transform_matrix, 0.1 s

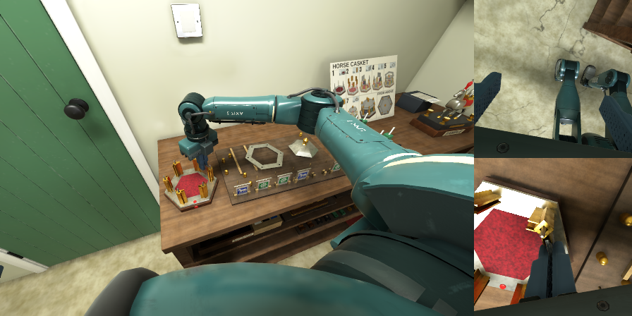R 510 -141 68, 0 1 -100, 33 -95 -1, 2. L 304 263 233, 1 0 -100, 0 -100 0, 110. Base. Head -29 43. Camera 101 -41 485, 63 -36 -69, -49 -87 0
right matrix: 0.945 0.326 0.003 0.510 0.326 -0.945 0.011 -0.141 0.007 -0.010 -1.000 0.068; gripper: 0.002
left matrix: 1.000 0.001 0.007 0.304 0.001 -1.000 0.005 0.263 0.007 -0.005 -1.000 0.233; gripper: 0.110
base: 0.000 0.000 0.000
head: -0.514 0.758

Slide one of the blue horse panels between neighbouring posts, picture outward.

right matrix: 0.945 0.326 0.003 0.510 0.326 -0.945 0.012 -0.141 0.007 -0.010 -1.000 0.065; gripper: 0.000
